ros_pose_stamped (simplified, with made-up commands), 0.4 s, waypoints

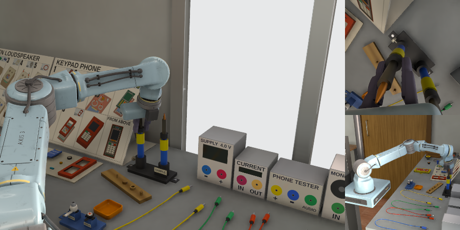R 670 221 146, 18 30 -94, 84 -54 -1, 22. Camera -170 -381 568, 80 48 -35, 52 -85 2
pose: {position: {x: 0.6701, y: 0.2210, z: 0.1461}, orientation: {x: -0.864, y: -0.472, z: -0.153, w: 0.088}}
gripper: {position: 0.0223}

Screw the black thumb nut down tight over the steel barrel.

pose: {position: {x: 0.6628, y: 0.2200, z: 0.1461}, orientation: {x: -0.979, y: -0.104, z: -0.176, w: 0.017}}
gripper: {position: 0.0128}
